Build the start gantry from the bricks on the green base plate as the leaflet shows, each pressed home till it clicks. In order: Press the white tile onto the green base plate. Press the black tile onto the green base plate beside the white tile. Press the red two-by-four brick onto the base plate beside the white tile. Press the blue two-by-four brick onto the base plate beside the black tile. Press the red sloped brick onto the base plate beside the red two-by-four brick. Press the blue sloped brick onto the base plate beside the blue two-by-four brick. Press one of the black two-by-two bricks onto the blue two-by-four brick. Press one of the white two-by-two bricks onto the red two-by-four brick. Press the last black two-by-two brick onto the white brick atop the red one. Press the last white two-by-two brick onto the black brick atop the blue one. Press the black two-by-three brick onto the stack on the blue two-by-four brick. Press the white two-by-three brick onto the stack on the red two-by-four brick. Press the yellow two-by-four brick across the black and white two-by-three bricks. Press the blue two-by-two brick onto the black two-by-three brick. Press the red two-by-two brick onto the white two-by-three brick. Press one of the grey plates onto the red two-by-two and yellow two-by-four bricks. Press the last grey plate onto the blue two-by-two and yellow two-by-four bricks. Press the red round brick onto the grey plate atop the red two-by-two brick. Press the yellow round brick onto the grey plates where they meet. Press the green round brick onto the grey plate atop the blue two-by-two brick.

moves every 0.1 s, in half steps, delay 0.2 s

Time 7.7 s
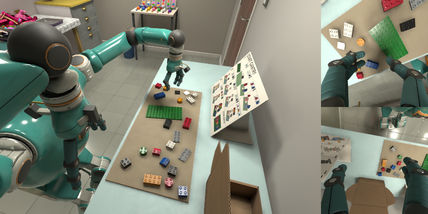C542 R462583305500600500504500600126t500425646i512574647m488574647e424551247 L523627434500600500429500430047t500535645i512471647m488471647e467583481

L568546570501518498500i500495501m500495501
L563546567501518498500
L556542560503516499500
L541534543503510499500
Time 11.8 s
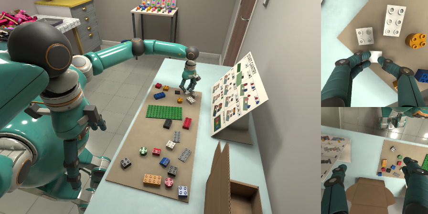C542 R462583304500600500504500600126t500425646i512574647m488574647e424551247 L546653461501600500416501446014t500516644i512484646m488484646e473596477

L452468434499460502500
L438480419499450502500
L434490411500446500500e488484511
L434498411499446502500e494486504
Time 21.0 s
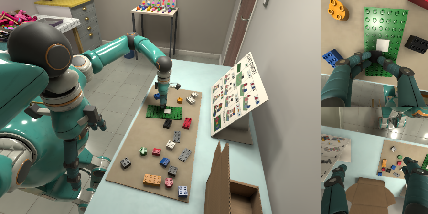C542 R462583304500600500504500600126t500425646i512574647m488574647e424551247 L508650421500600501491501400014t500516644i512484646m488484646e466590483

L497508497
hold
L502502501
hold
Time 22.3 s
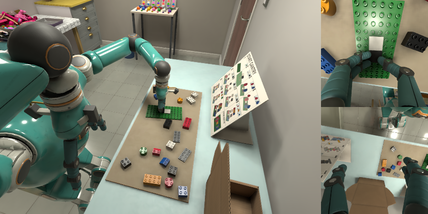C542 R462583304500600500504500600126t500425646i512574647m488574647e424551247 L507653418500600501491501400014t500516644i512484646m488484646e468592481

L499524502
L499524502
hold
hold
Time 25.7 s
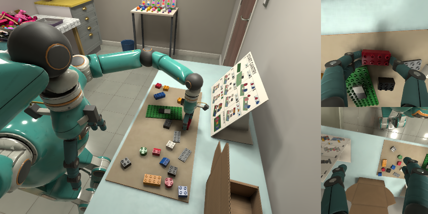C542 R462583304500600500504500600126t500425646i512574647m488574647e424551247 L539655396500600500465500406061t500543646i512465647m488464647e489597451

L500498500
L500490500t500474495i500520496m500520496
L497480503500498500500
L485472520500492500500
L471470539502486501500
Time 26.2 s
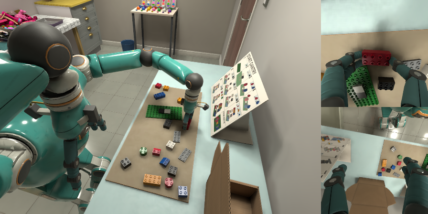C542 R462583304500600500504500600126t500425646i512574647m488574647e424551247 L539654396500600500465500406057t500541645i512467646m488466646e489597451

L458476558502480501500
L449488566500476500500
L449502566500476500500
L456510557502480501500
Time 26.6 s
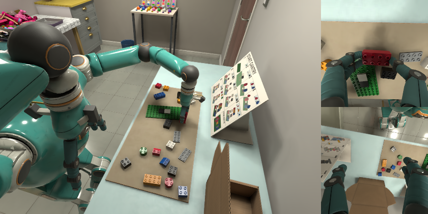C542 R462583304500600500504500600126t500425646i512574647m488574647e424551247 L533649403500600501475501403057t500541645i512467646m488467646e485594459

L470510541502486501500
L481508525500492500500
L492508512499496502500
L499508504
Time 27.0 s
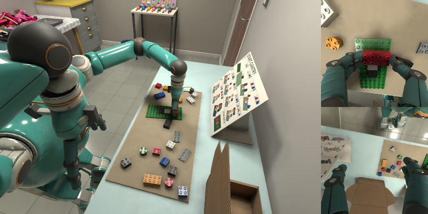C542 R462583305500600500504500600126t500425646i512574647m488574647e424551247 L524650415501600501489502401057t500541645i512467646m488467646e477593472

hold
hold
hold
hold
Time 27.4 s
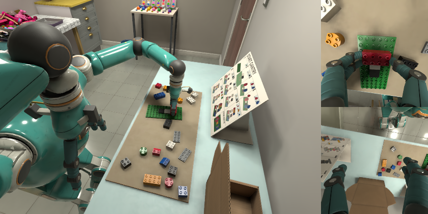C542 R462583304500600500504500600126t500425646i512574647m488574647e424551247 L523651417500600501491501400057t500541645i512467646m488467646e476593474

hold
L500502500501498498500
L499506502
L499506504e497494503
L499506502501500498500
L500504500
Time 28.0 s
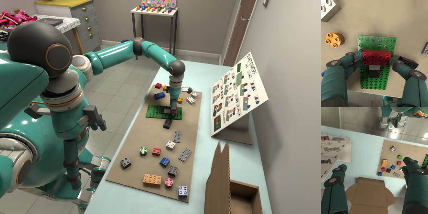C542 R462583304500600500504500600126t500425646i512574647m488574647e424551247 L523652417500600502492502400057t500541645i512467646m488467646e476594474

L498508499
L498514499
L499522502
L499528502
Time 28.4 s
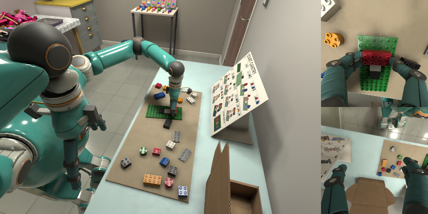C542 R462583304500600500504500600126t500425646i512574647m488574647e424551247 L522653417501600502492502400057t500541645i512467646m488467646e475593474

L499534504499500502500
hold
L497528503
hold
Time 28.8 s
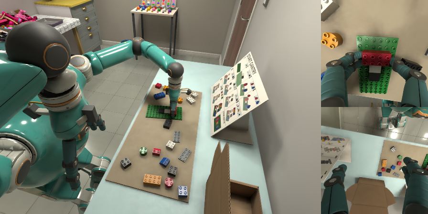C542 R462583304500600500504500600126t500425646i512574647m488574647e424551247 L523654417502600501492501400057t500541645i512467646m488467646e475594475

hold
L497514501t500487499i500510499m500510499
L497502501t500499500i500501500m500501500
L499500502t500501500i500499500m500499500
L497500501t500502500i500497500m500497500
L497490501t500503500i500496500m500496500
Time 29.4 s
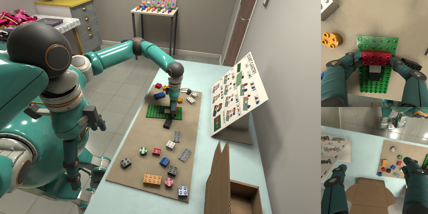C542 R462583304500600500504500600126t500425646i512574647m488574647e424551247 L522654417502600501492501400059t500542645i512466647m488466646e475594474

L497478503500504500500t500507500i500488500m500489500
L491464520500518500500t500515500i500481500m500482500
L479460539500534500500i500482500m500482500
L464472564499554502500t500507500
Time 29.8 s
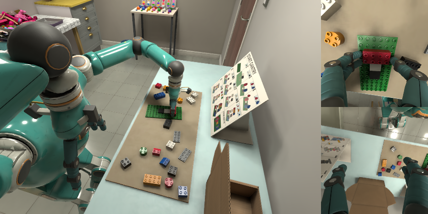C542 R462583304500600500504500600126t500425646i512574647m488574647e424551247 L522652418501600501491501400068t500547645i512461647m488461646e475593475

L457488581499570502500
L452498590499576502500
L453504588499576502500i500499500
L456510578499570502500
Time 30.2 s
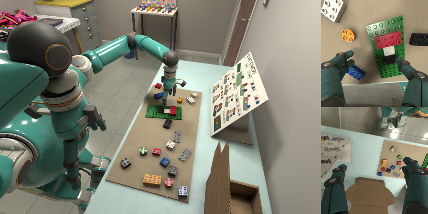C542 R462583304500600500504500600126t500425646i512574647m488574647e424551247 L515646430501600501455501411096t500558645i512444647m488444647e464589485

L464512566500560500500
L476514547500542500500
L485514527500524500500
L494510511
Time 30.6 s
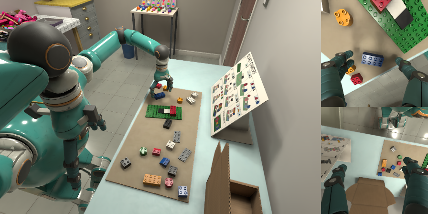C542 R462583304500600500504500600126t500425646i512574647m488574647e424551247 L506647447501600500417501444097t500558645i512443647m488444647e448586495

L499504504
hold
hold
L500512500t500491500i500508500m500509500
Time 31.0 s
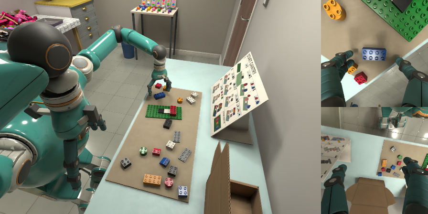C542 R462583304500600500504500600126t500425646i512574647m488574647e424551247 L504649451501600500411501454097t500558645i512443647m488444646e444585496

L502524501t500487500i500512500m500512500
L502530501t500489500i500512500m500512500e505500497
L500524500t500493500i500512500m500512500
L500512500i500512500m500512500
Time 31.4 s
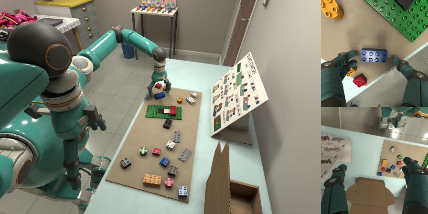C542 R462583304500600500504500600126t500425646i512574647m488574647e424551247 L504652451501600500412501453079t500549645i512452647m488452646e445586496

Lt500496500i500511500m500511500
Lt500494500i500505500m500505500
Lt500491500i500504500m500504500
Lt500496500
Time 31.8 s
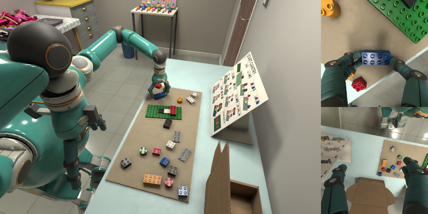C542 R462583304500600500504500600126t500425646i512574647m488574647e424551247 L504655451501600500412501453062t500544645i512464647m488465647e445586496

Lt500487498i500512498m500511498
Lt500478496i500519496m500519496
Lt500476495i500520495m500520495
L500498500t500475494i500521495m500521495
L499486497t500474494
L497472491500492500500
L493466464501466503500
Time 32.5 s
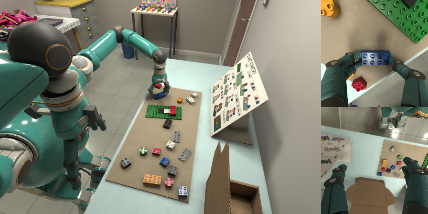C542 R462583304500600500504500600126t500425646i512574647m488574647e424551247 L504655451501600500412501453057t500541645i512466646m488466646e445586496

L490468434501440503500
L487476412502424501500
L482484406503416499500
L483490408501416498500
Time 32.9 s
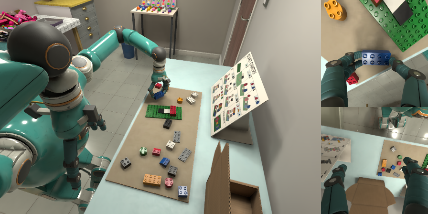C542 R462583305500600500504500600126t500425646i512574647m488574647e424551247 L503648444500600501425501434057t500541645i512466646m488466646e449585494

L487496418500424500500
L490500440500444500500e542500467
L493502462500464500500
L497504484
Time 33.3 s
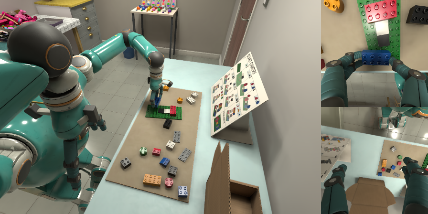C542 R462583304500600500504500600126t500425646i512574647m488574647e424551247 L499646424500600502475502403057t500541645i512466646m488466646e461588487

L499506497
L500504500
L500502500500498500500
hold
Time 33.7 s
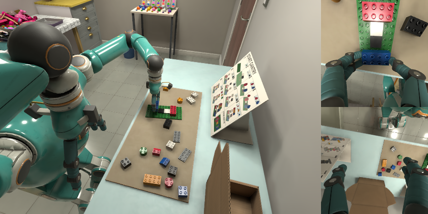C542 R462583304500600500504500600126t500425646i512574647m488574647e424551247 L499647419500600502490502400057t500541645i512466646m488466646e464588484

hold
hold
L499508502498502499500
L497514501
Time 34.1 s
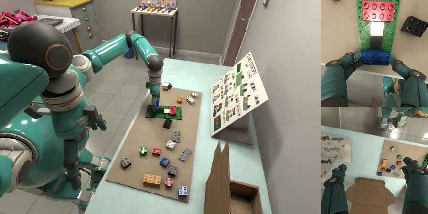C542 R462583304500600500504500600126t500425646i512574647m488574647e424551247 L499647419500600502491502400057t500541645i512466646m488466646e464588484

L497518501499502497500
L499518502499502497500
L499516502
L500512500
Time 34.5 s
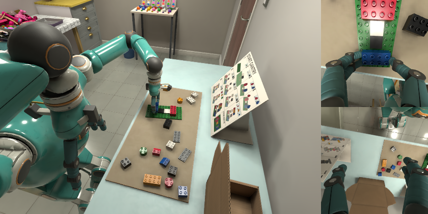C542 R462583304500600500504500600126t500425646i512574647m488574647e424551247 L498650419501600501490501401057t500541645i512466646m488466646e464589485

L500508500
L500508500
L500514500
L500520500
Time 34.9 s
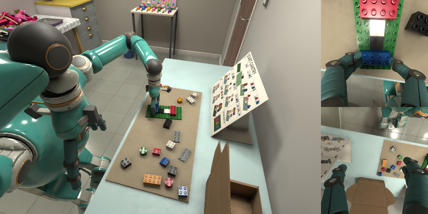C542 R462583304500600500504500600126t500425646i512574647m488574647e424551247 L498652420502600500489500401057t500541645i512466646m488466646e463590485

L499526502
L499532502
L499528502
hold
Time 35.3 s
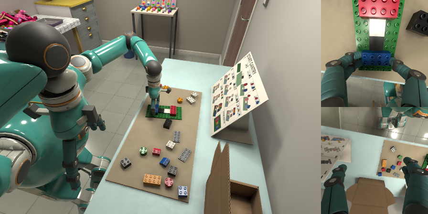C542 R462583304500600500504500600126t500425646i512574647m488574647e424551247 L498654420502600500489500401057t500541645i512466646m488467646e463590486

hold
L499512502t500487499i500510499m500510499
L499502502t500499500i500500501m500500501
L500500500t500501500i500499500m500499500
L500498500t500502500i500497500m500497500
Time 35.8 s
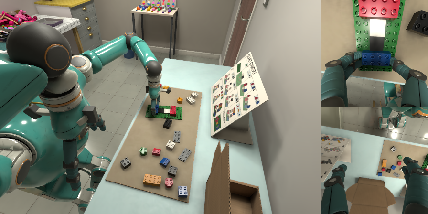C542 R462583304500600500504500600126t500425646i512574647m488574647e424551247 L498654420502600500489500401058t500542645i512466646m488466646e463591486

L500486500t500503500i500496500m500496500
L500470494500498500500t500506500i500491500m500490500
L500460466500482500500t500505500m500492500
L503458434497464501500t500501500m500494500
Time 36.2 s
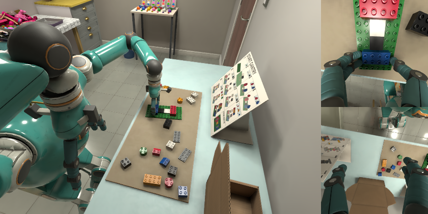C542 R462583304500600500504500600126t500425646i512574647m488574647e424551247 L498652420502600500490500401065t500545645i512462646m488463646e463590485

L504470403496448501500t500498500e566492433
L505484382496436501500e575494413
L503496373495432503500e574502400
L503502373495430503500e566506393
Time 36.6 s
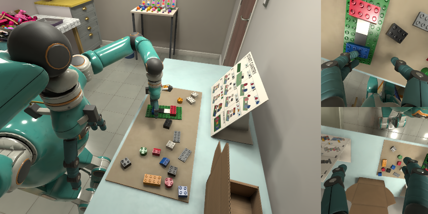C542 R462583305500600500504500600126t500425646i512574647m488574647e424551247 L499644403502600498519498402074t500547645i512456646m488456646e472588477

L505506375495430503500e555506396
L505510375495432503500e545506393
L504518384497436503500e535510398
L506514397496444501500e523506409
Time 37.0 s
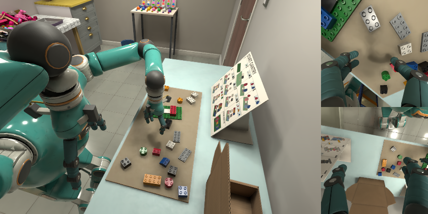C542 R462583305500600500504500600126t500425646i512574647m488574647e424551247 L500645376501600495565496424073t500546645i512456646m488456646e487589454

L502520429496460501500
L501518458497476501500
L501510484
L499504496498498499500
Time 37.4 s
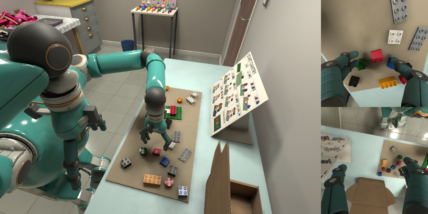C542 R462583304500600500504500600126t500425646i512574647m488574647e424551247 L501649356501600494588496452073t500546645i512456646m488456646e492591435

hold
hold
L503512497500498500500t500495500i500505500m500505500
L506524494t500487500i500512500m500512500
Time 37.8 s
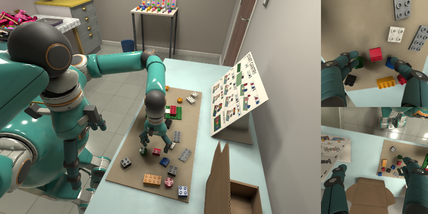C542 R462583304500600500504500600126t500425646i512574647m488574647e424551247 L501650355501600493589496455073t500546645i512456646m488456646e493592433

L506526496500498500500i500512500m500512500
L503532497500498500500t500488500i500512500m500513501
L503532499t500489500i500512500m500512502
Lt500489500i500512500m500511501
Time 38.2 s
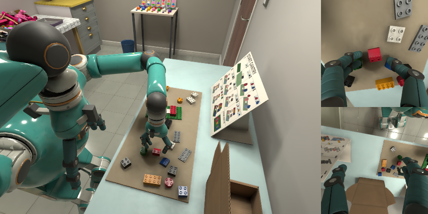C542 R462583305500600500504500600126t500425646i512574647m488574647e424551247 L502652354500600493590497456053t500535645i512466646m488463645e493593432

L500500500t500489500i500512500m500511500
Lt500489500i500511500m500512500
Lt500501500i500501500m500507500
Lt500492497i500506498m500503499
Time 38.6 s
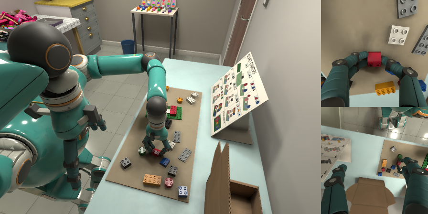C542 R462583304500600500504500600126t500425646i512574647m488574647e424551247 L502655354501600493590496456028t500523646i512478647m488477646e493595432

Lt500483493i500513495m500509496
Lt500476489i500517493m500514494
L500498500t500478490
L498490499t500478491i500516495m500518494
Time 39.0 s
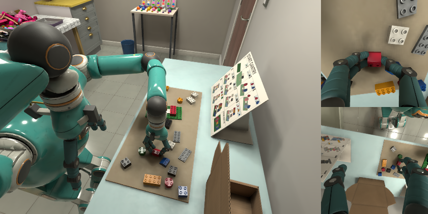C542 R462583304500600500504500600126t500425646i512574647m488574647e424551247 L502655354501600493590496456025t500521645i512480646m488478646e493595432

L501478503500502500500m500518493
L510462522503514499500i500517494m500519493
L521456545503530499500t500480492
L534464570504548499500
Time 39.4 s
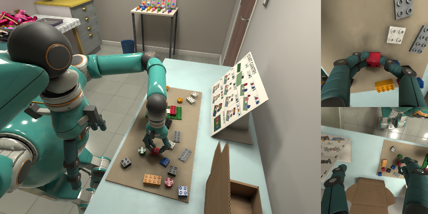C542 R462583304500600500504500600126t500425646i512574647m488574647e424551247 L502652355501600493589496454023t500519644i512481646m488477647e493594432

L544476590504562501500t500486495i500513496m500515495
L549484602504570501500
L549488602506572502500t500483494i500514495m500517494
L548492600506570502500t500481492i500516494m500519493
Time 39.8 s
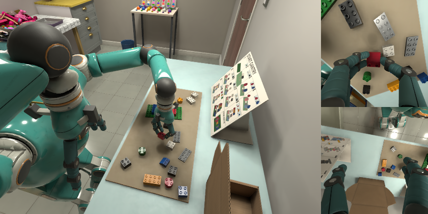C542 R462583304500600500504500600126t500425646i512574647m488574647e424551247 L510645371499600496565497424023t500520644i512481646m488477647e491590443

L549496602504570501500t500479492i500517494e475492557
L549502602504572501500m500520493e478498550
L549506600503572503500e480504542
L544510592503566503500e483504534
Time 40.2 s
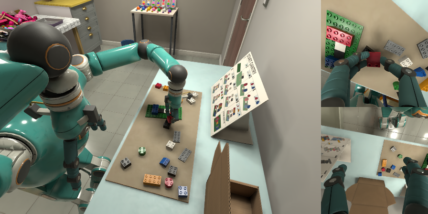C542 R462583304500600500504500600126t500425646i512574647m488574647e424551247 L520643394497600500519501402023t500519644i512481646m488477647e486590456

L538506577503556503500e486500525
L526510555503540503500
L517512533502524501500
L508508515500512500500t500486495i500513495m500516494
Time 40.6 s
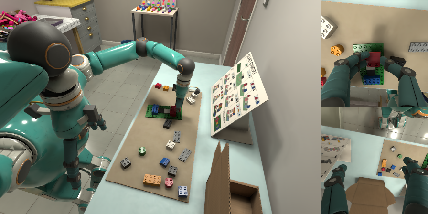C542 R462583305500600500504500600126t500425646i512574647m488574647e424551247 L529645412495600504475503403023t500519645i512481647m488477647e482590464

L501506504t500487495i500512495m500515494
L500504500
Li500512496m500515495
hold
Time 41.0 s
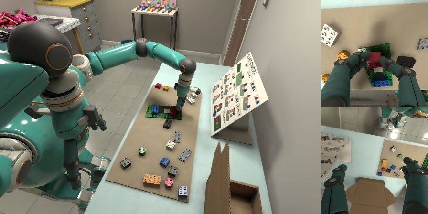C542 R462583304500600500504500600126t500425646i512574647m488574647e424551247 L530647416495600505467503406023t500520645i512481646m488477647e481592465

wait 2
L504504499504486495500
L509508499507476492500
L507510498506482496500
L504508501
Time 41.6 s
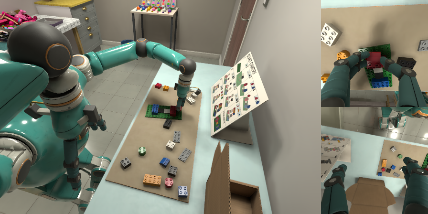C542 R462583304500600500504500600126t500425646i512574647m488574647e424551247 L531647416496600506471504404023t500520645i512481646m488478647e481592465

L499512502
L497516501
L498516499
L498514499
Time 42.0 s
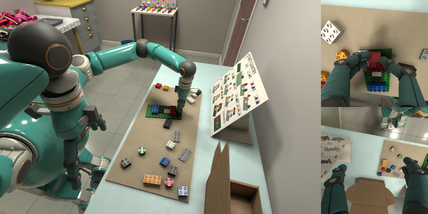C542 R462583304500600500504500600126t500425646i512574647m488574647e424551247 L532650416498600508479507403023t500520645i512481646m488478647e482592465

L498512499
L500510500
L500512500
L499518502t500485495
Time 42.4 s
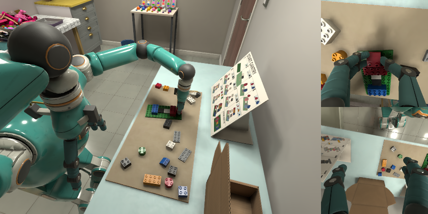C542 R462583304500600500504500600126t500425646i512574647m488574647e424551247 L531653415498600508479507403023t500520645i512481646m488478647e482594465

L499524502500500500500t500483494i500514495m500517494
L499526504t500481492i500516494m500519493
L499526504t500479491i500517494m500517494
hold
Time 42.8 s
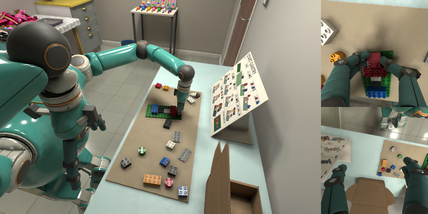C542 R462583304500600500504500600126t500425646i512574647m488574647e424551247 L531654415499600508479507403023t500520645i512481646m488478646e482595465

hold
L499512504t500489496i500509497m500509497
L499502504t500501500i500501500m500501500
L499500504t500502500i500499500m500499500
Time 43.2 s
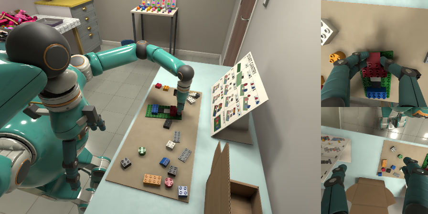C542 R462583304500600500504500600126t500425646i512574647m488574647e424551247 L531654415499600508479507403023t500519644i512480646m488478646e482595465

L499496504t500503500i500497500m500498500
L499482502t500503500i500495500m500496500
L501466503t500505500i500493500m500495500
L500470513503500497500t500505501i500494500m500497500
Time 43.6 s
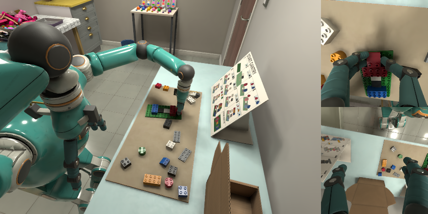C542 R462583304500600500504500600126t500425646i512574647m488574647e424551247 L531653416498600508479507403028t500523644i512479646m488476646e482594465

L498484525504500495500t500504501
L498494533504500495500
L498500531504500495500
L498508518t500501500
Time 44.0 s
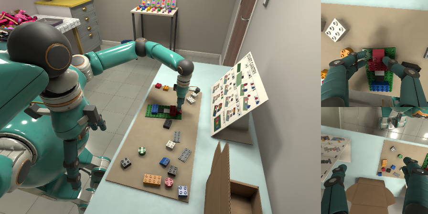C542 R462583304500600500504500600126t500425646i512574647m488574647e424551247 L531648419500600510479510403038t500528645i512473646m488472647e480592467

L498514506503500499500
L499522502
L501526503
L501532504t500502501
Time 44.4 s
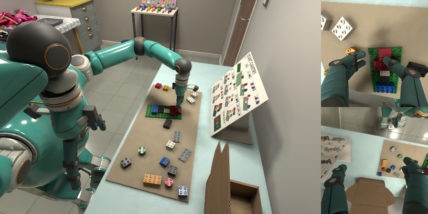C542 R462583304500600500504500600126t500425646i512574647m488574647e424551247 L530649422503599511479511403038t500528645i512472646m488472647e478592470

L500538506t500503502
Lt500505503
L501534511506500502500
L501520509t500507504
